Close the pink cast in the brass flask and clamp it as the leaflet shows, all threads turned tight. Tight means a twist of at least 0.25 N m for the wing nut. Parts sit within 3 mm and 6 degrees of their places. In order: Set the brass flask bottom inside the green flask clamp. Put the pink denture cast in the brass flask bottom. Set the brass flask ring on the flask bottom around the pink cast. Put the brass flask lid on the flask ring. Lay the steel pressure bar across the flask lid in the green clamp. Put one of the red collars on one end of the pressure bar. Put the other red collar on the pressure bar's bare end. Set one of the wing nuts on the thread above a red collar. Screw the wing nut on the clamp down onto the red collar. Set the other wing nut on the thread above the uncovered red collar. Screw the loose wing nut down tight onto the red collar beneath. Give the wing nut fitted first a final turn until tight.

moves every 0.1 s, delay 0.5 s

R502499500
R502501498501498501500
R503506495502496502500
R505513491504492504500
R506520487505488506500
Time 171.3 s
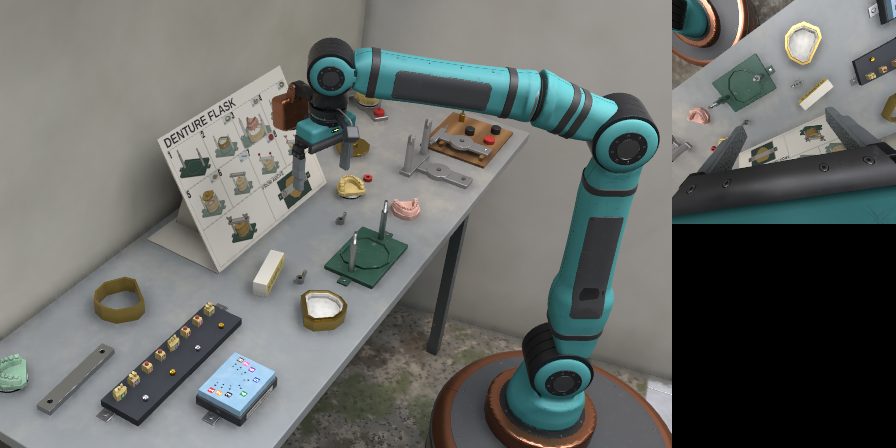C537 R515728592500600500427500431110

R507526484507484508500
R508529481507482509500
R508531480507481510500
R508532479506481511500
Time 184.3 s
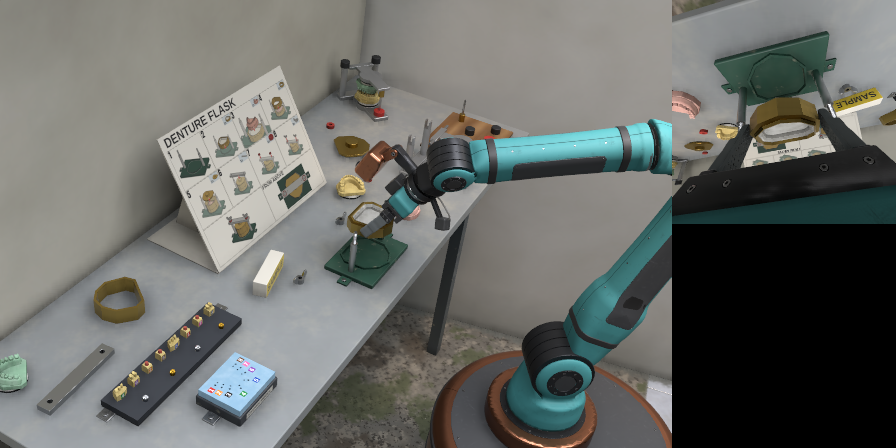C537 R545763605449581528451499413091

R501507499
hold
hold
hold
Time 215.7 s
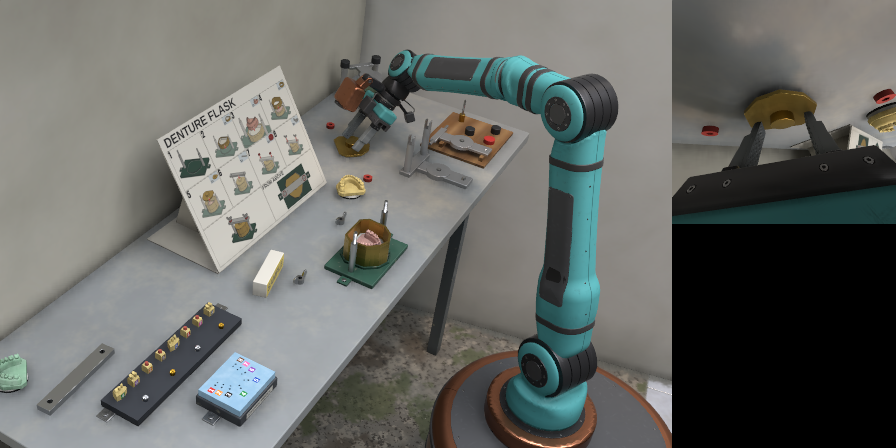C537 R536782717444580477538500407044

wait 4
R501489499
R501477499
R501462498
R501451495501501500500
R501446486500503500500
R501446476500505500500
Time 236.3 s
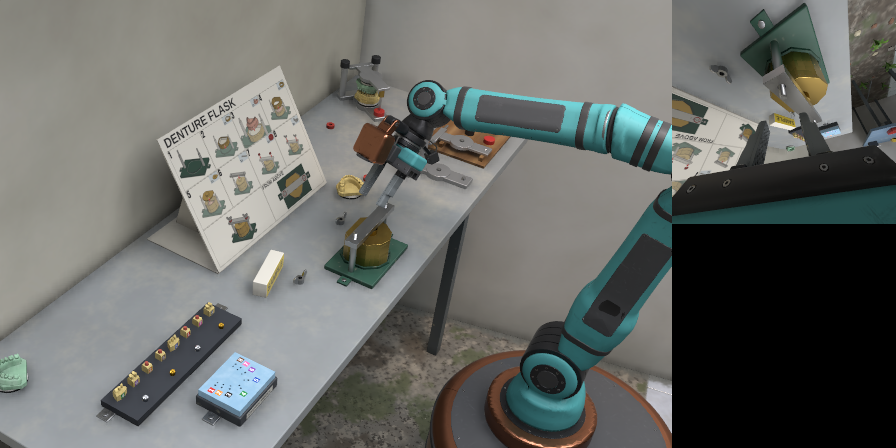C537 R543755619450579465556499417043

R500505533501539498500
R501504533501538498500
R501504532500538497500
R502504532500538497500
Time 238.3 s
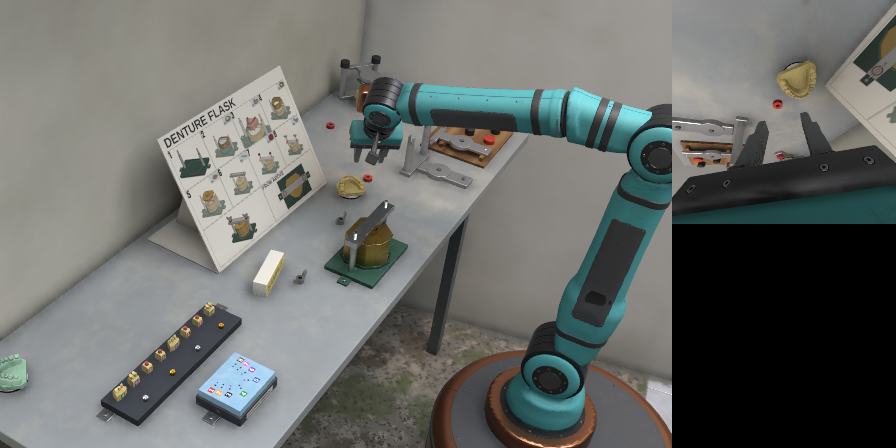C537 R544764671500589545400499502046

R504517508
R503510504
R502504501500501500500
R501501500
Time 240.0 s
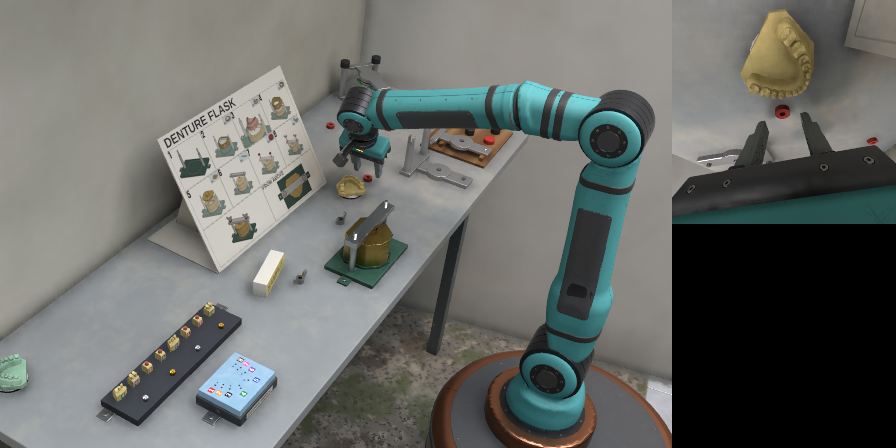C537 R547782683519591538411500545046

R501499499500500500460
R501499499500500500460
R501499499500500500466
hold
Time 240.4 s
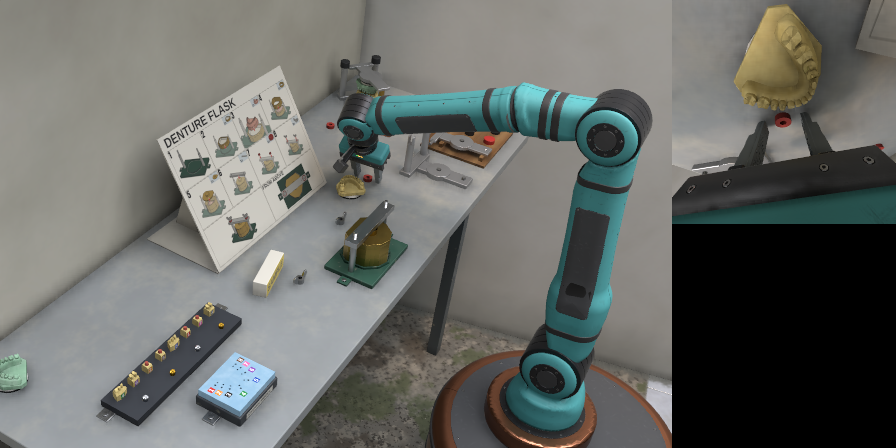C537 R547785684519591538411500545046

hold
hold
hold
hold
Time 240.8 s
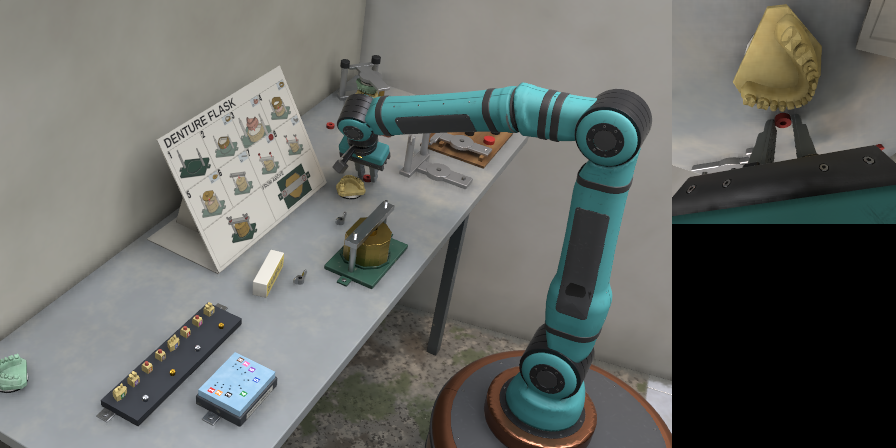C537 R547785684519591538411500545020

R501488498500498500500
R501477495500496500500
R502466486500491500500
R503461476500485500500
R504463467500480500500
R503468463500477500500
R503475461500476501500
R503479461500475501500
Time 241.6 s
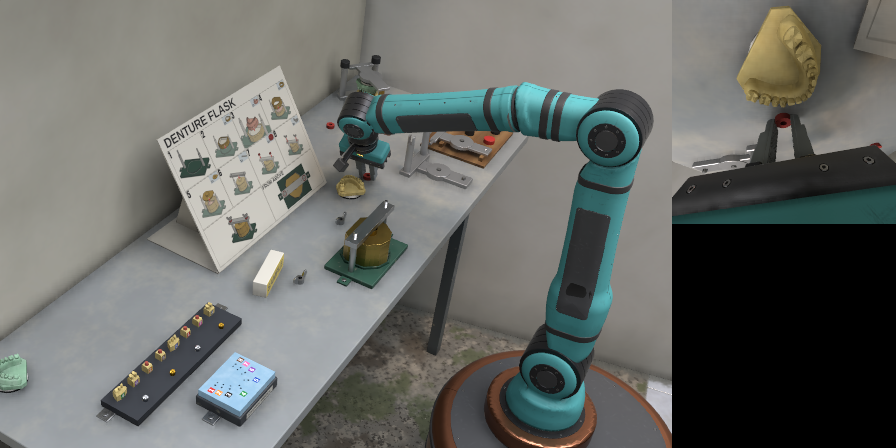C537 R547781683518591538409500542020

R503481460500475501500
R503482460500475500500
R503483460500475500500
R503483460499475500500
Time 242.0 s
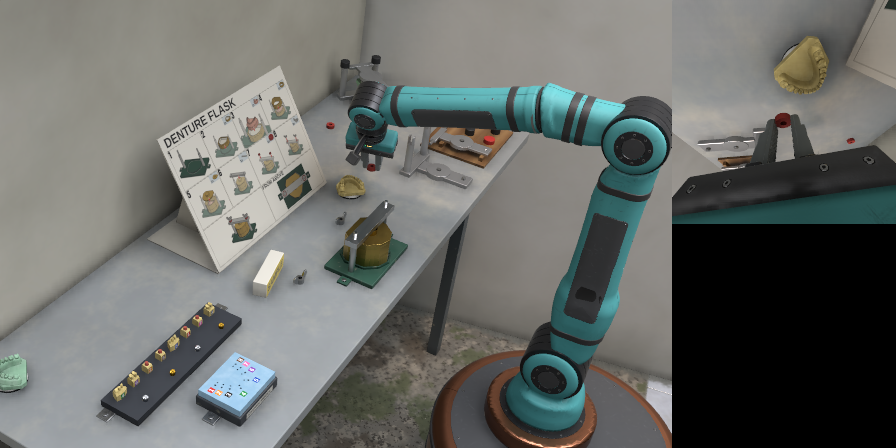C537 R548770672509590542402500521020

R503483459499475500500
R503483459499475500500
R503482458500475500500
R503482458500475501500
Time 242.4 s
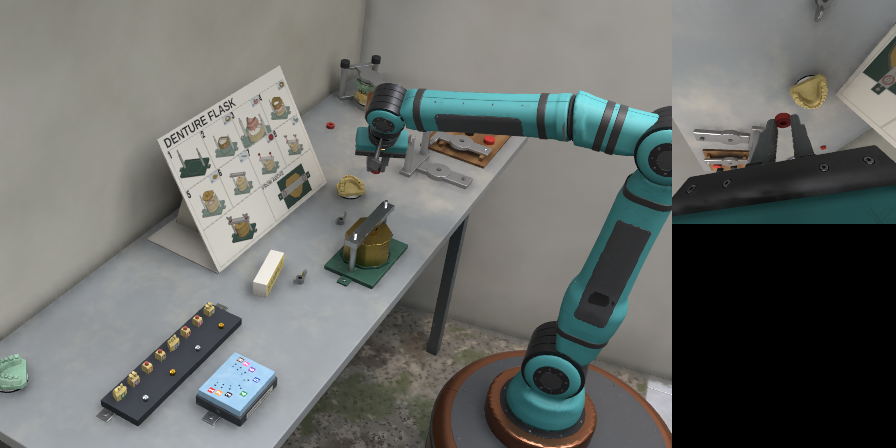C537 R548764659497590543400500492020

R503483458499476501500
R504485459499476501500
R504488460499476500500
R503492463500477500500
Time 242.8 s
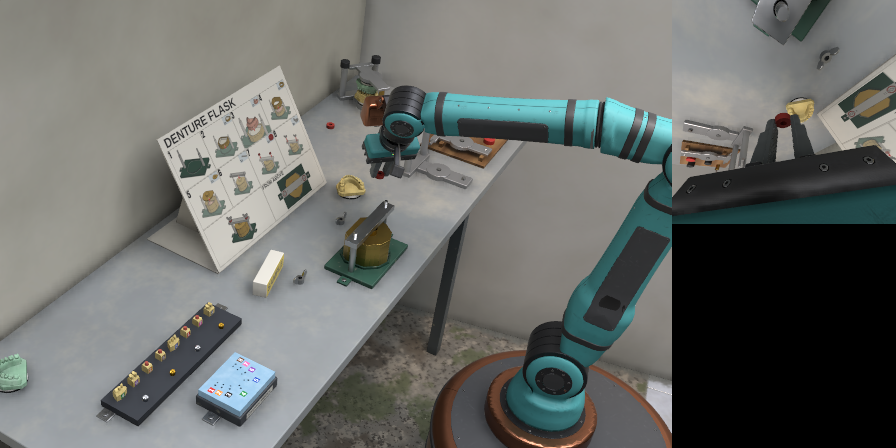C537 R549758646485591540407501464020

R503498470500482500500
R502503478499488500500
R502505487499493500500
R501504493
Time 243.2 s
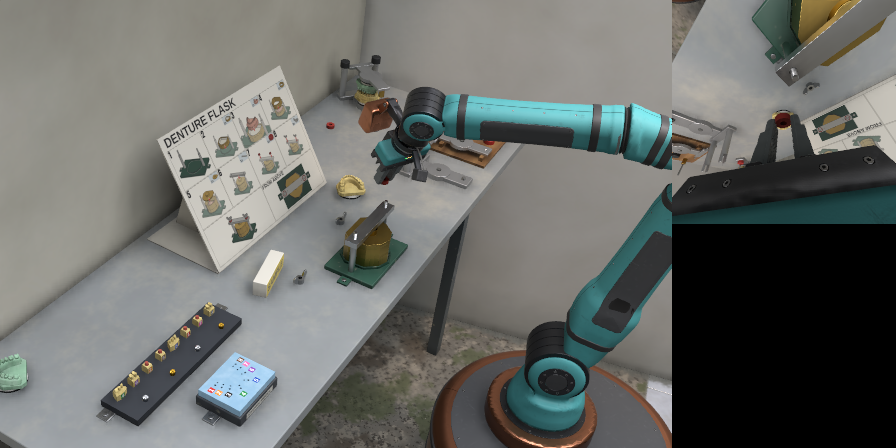C537 R550753632474590534420500440020

R501502496500498500500
hold
hold
hold
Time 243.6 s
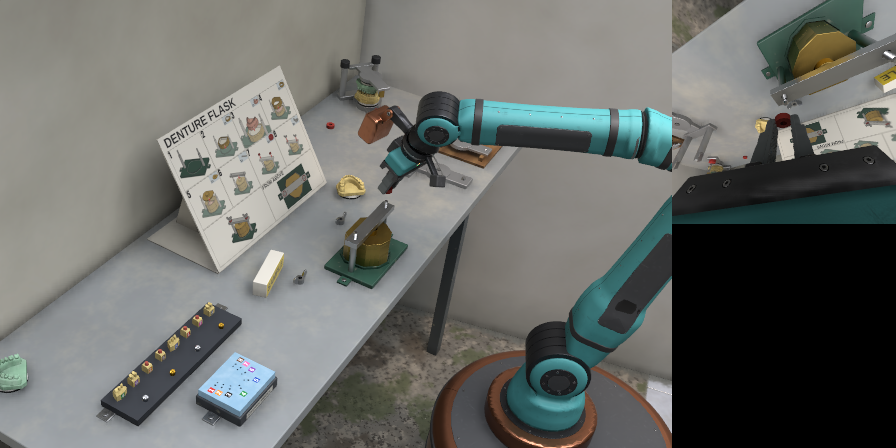C537 R551753623468591528434500425020

hold
R500504500
R500509500
R500513500
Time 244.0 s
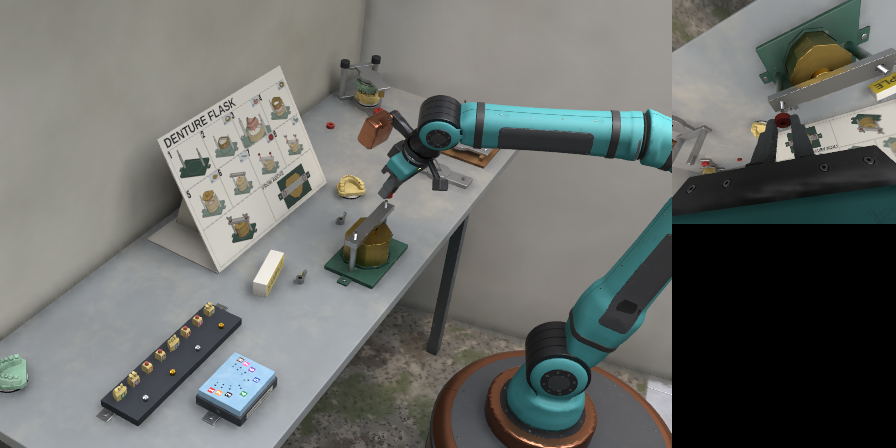C537 R551754622468591527436500423020

R500514499
R501513499
R501512499
R501508499
R501504499
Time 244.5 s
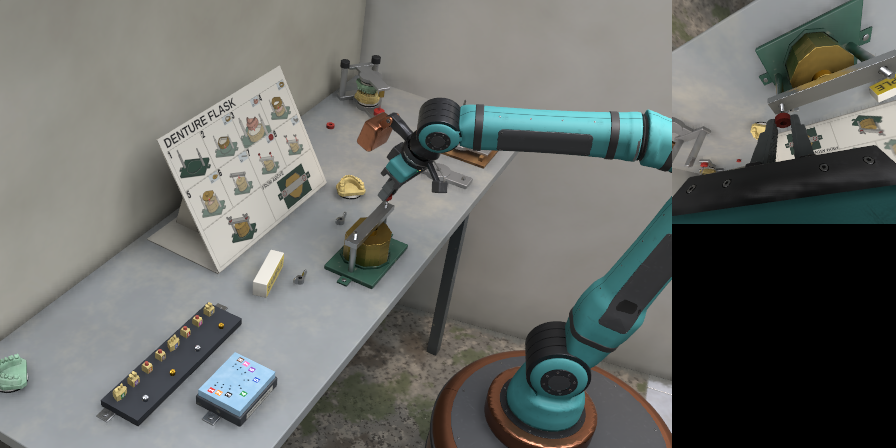C537 R551756622468591527436500423020

hold
hold
hold
R500500500500500500515
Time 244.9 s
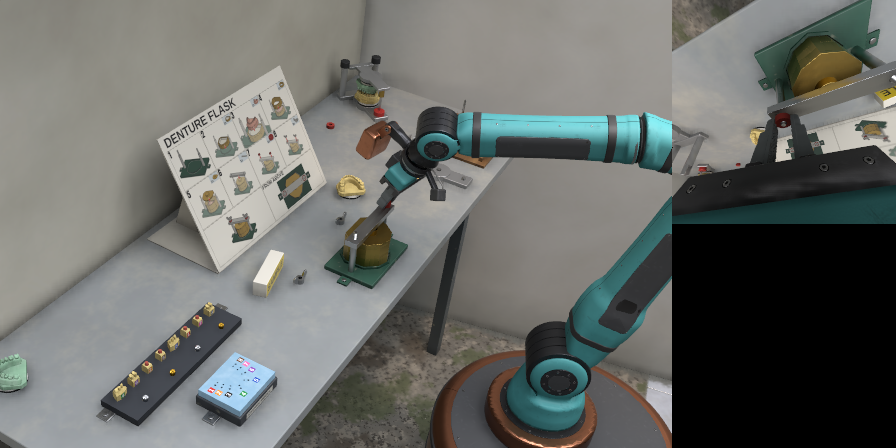C537 R551761622468591527436500423020

hold
hold
R501499499
hold
hold
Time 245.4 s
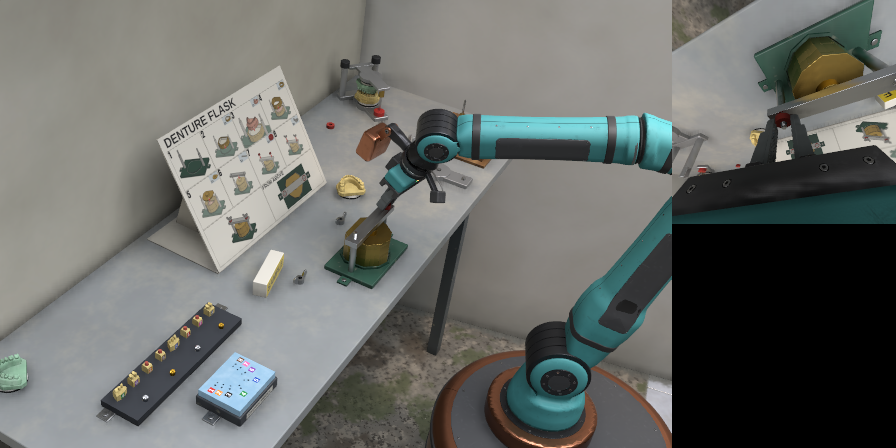C537 R551761622468591527436500423020

R502489498
R504477500
R504464508500500501500
R503459520501501502500
R497470537502501502500
R492486552502502502511
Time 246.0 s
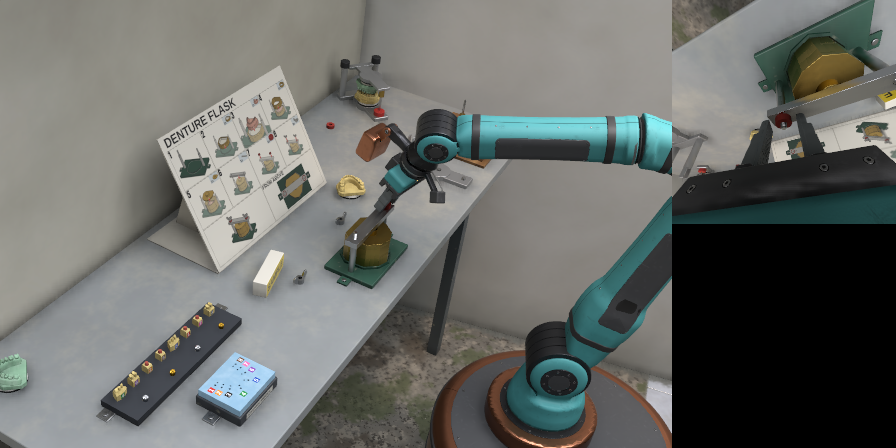C537 R551761622468591527436500423035

R488502562503502502500
R486511566503502503500
R486515568504502503500
R485516568503502503500
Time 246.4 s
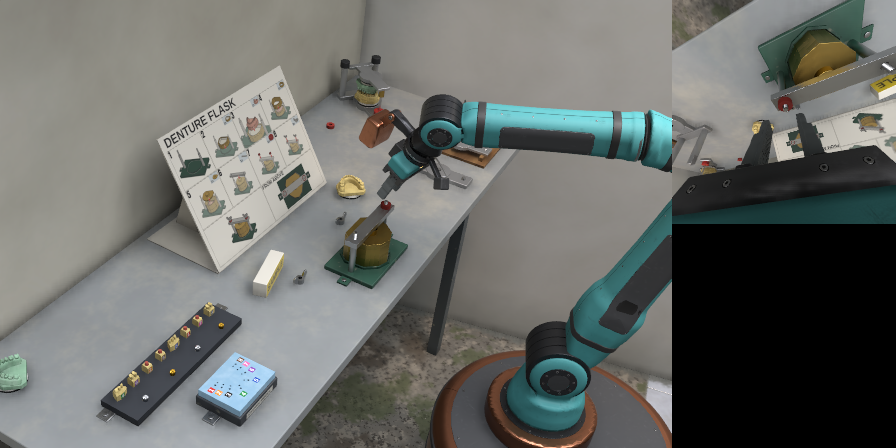C537 R552750625467590528435499424035

R486517569504502503500
R485518568503502503500
R486518568504502503500
R485518568503502503500
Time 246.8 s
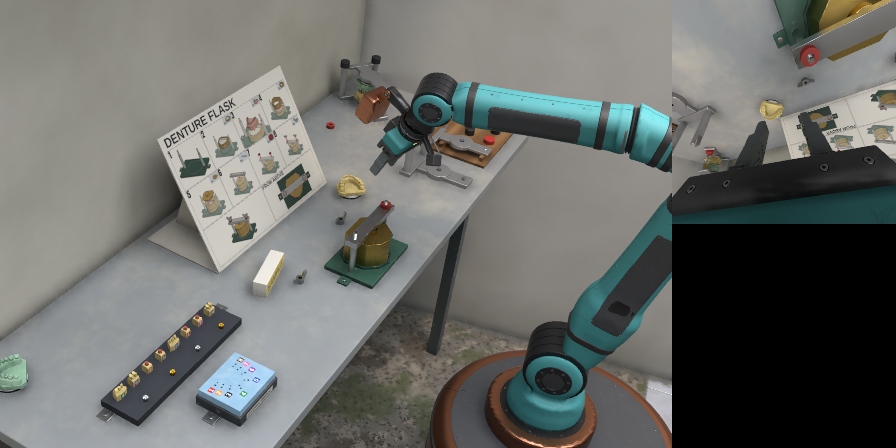C537 R547751645465589530434499425046

R485517568504502503500
R485517568504502503500
R486517568504502503500
R486518568503502503500
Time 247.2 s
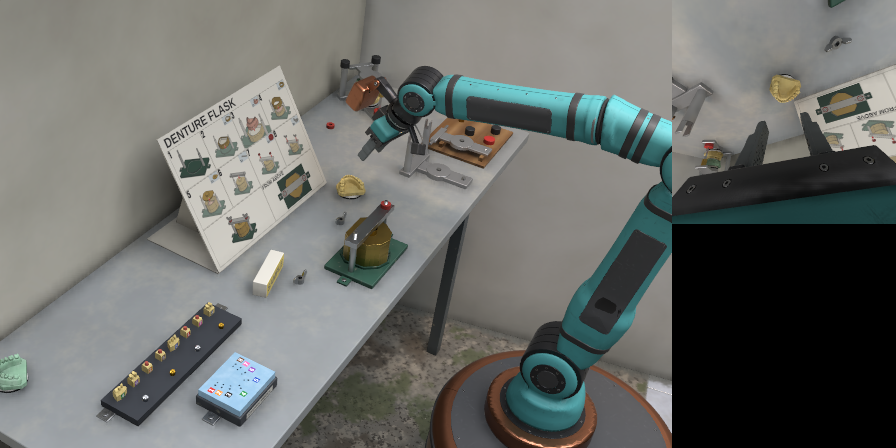C537 R542756668463587534432499426046

R485517568503502503500
R485518568503502503500
R485517568504502503500
R486517567504502503500
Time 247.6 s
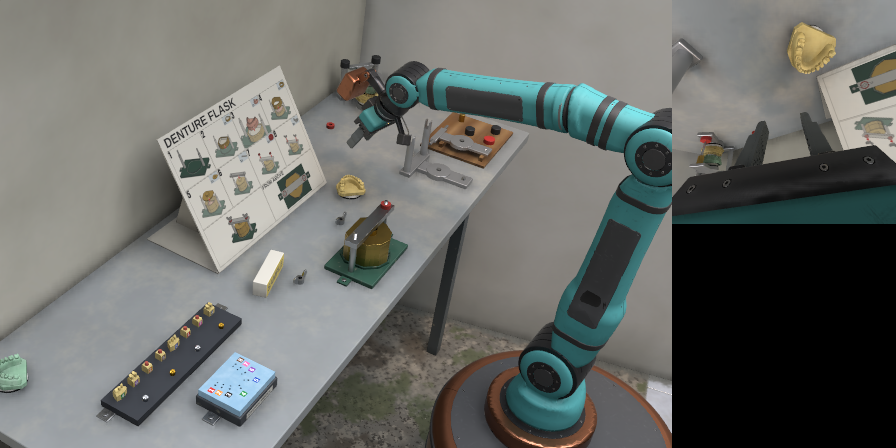C537 R537762690461584537431500428046

R486516565504502503500
R487515560503502503500
R489512548
R492508535502501502500
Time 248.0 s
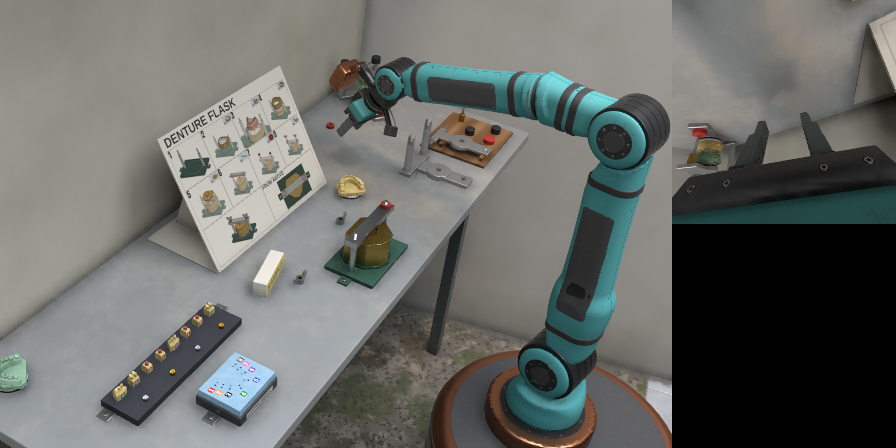C537 R531768713459582540429499429046

R496504521
R498501511
R499500505
hold
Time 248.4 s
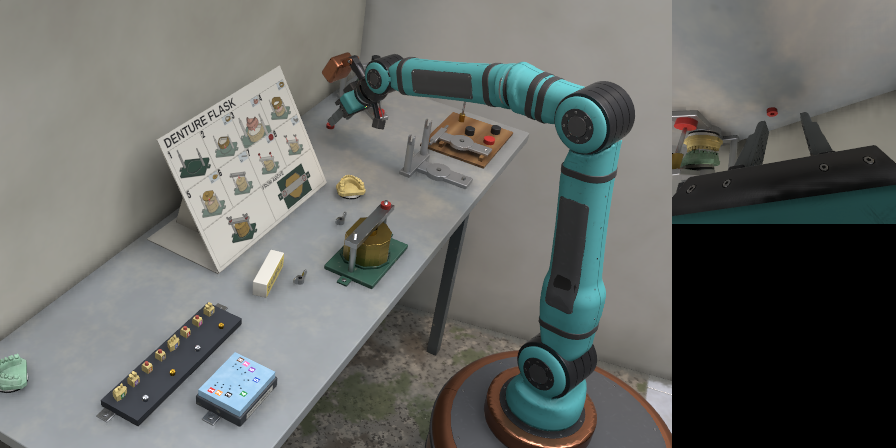C537 R526774734457579544428499431046

hold
hold
R499505501
R497511503
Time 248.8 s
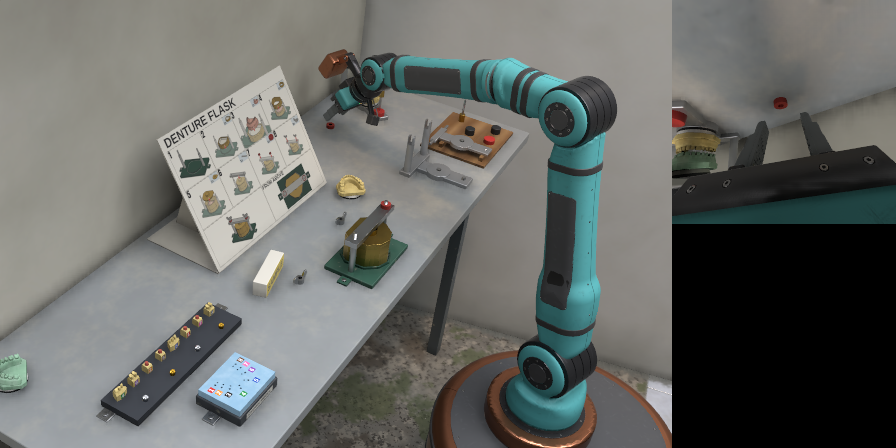C537 R525776742457578545428499431046

R496516505
R496518505501500499500
R496516504
R497513503
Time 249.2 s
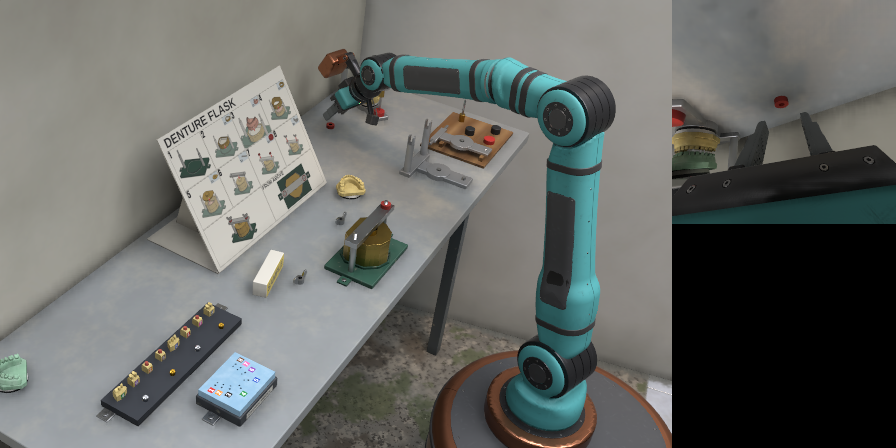C537 R525776742457578545428500431046

R498508502
hold
hold
hold
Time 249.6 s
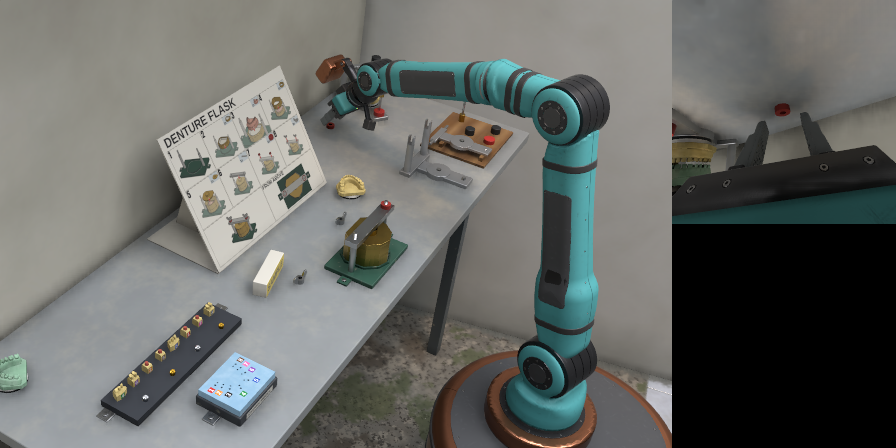C537 R523782744457578546428500431046

R501499499500500500460
R501499499500500500460
R501498499500500500464
hold
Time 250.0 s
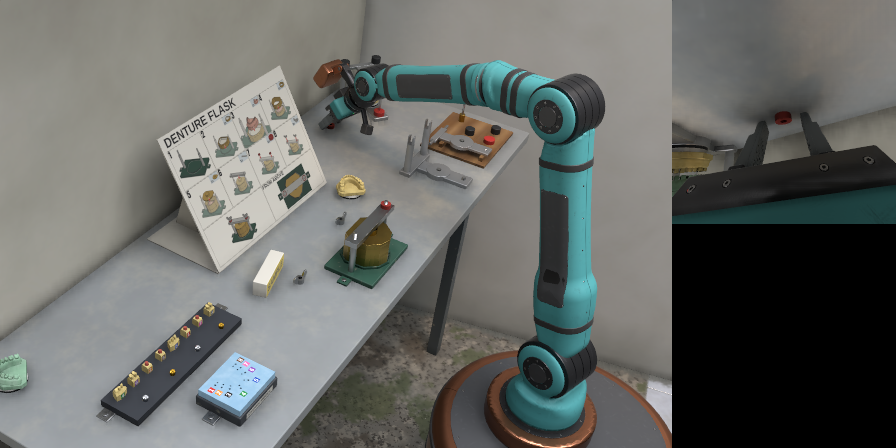C537 R522785745457578546428501431046

R500498500
hold
hold
hold
R501490494
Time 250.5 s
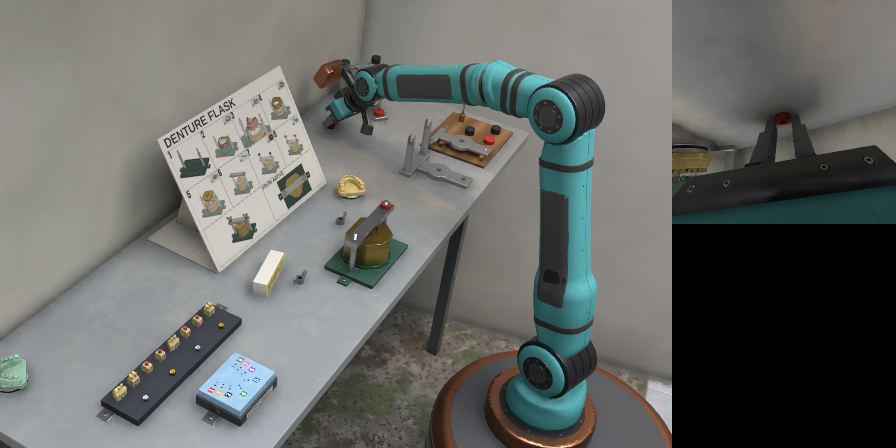C537 R522785745457578546428501431021

R501482487500499501500
R502475471500497501500
R503474456500495500500
R504477442500493500500
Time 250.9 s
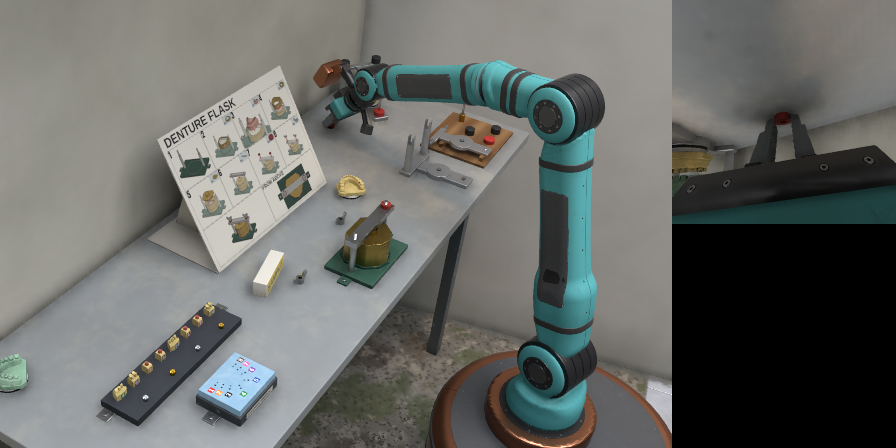C537 R522785745457578546428501431021

R504480435500492500500
R505483431499491500500
R505485430499491500500
R505485429499491500500
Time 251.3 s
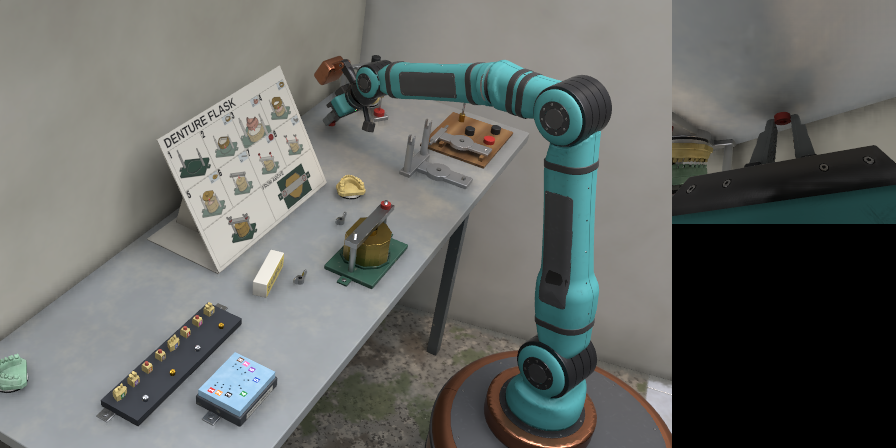C537 R523778737456578545429500429021

R505485430500492500500
R505485429500492500500
R505486429500491500500
R505485429499491500500
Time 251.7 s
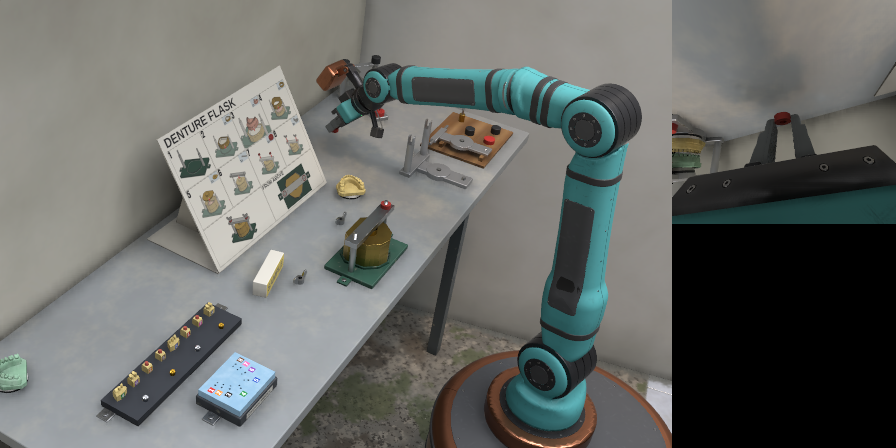C537 R524773715452578540436501423021

R505485429499491500500
R505485429499491500500
R505485429499491500500
R505485429499491500500
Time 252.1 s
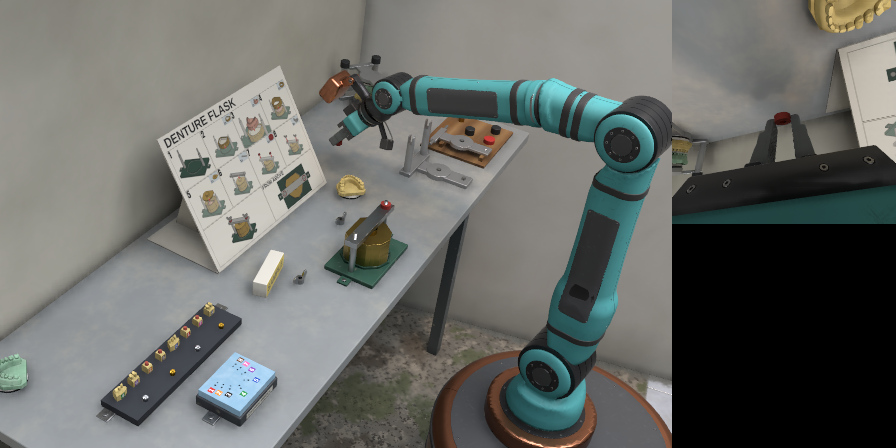C537 R526768692448578536444501417021

R505485429500491500500
R505485429500491500500
R505485429500491500500
R505485429499491500500
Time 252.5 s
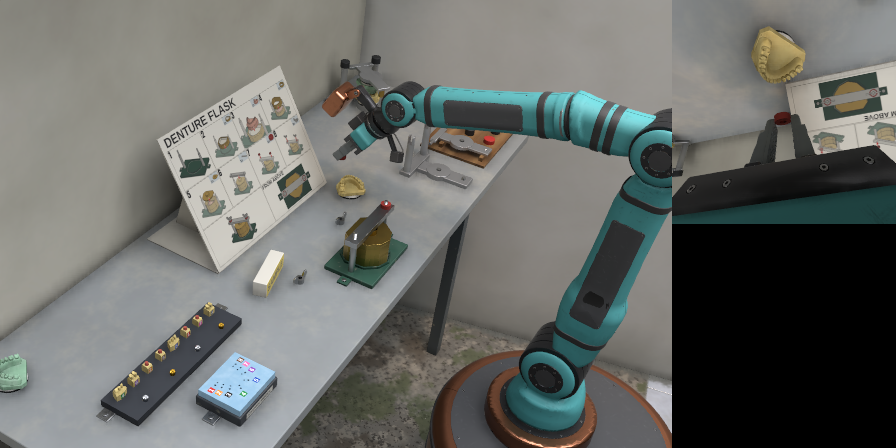C537 R528763669445578531452501412021

R504485429499491500500
R505485429499491500500
R505485429499491500500
R505486429499492500500
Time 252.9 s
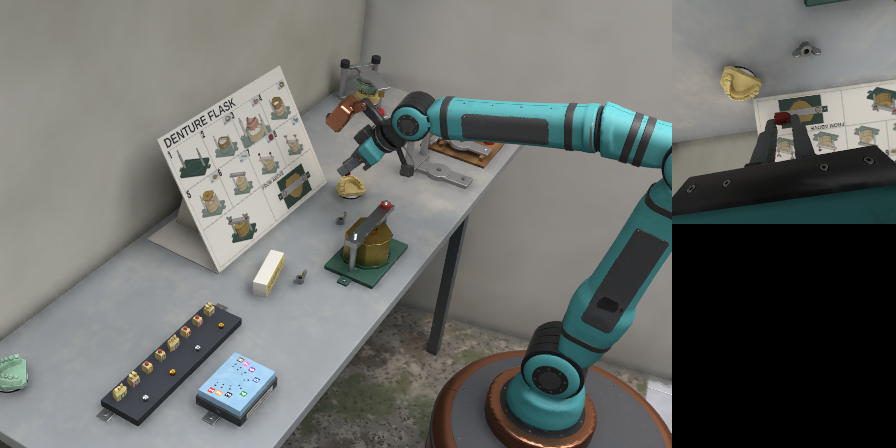C537 R529759646442578526461502408021

R505486430499492500500
R504489434499492500500
R504493440499492500500
R503501454499494500500
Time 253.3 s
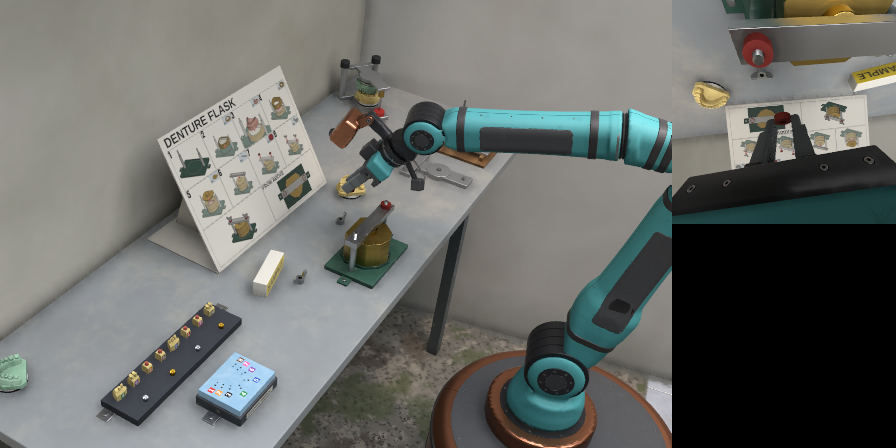C537 R531754622440578520470502404021

R502507468499496500500
R501508481
R501505490
R501501495500499500500
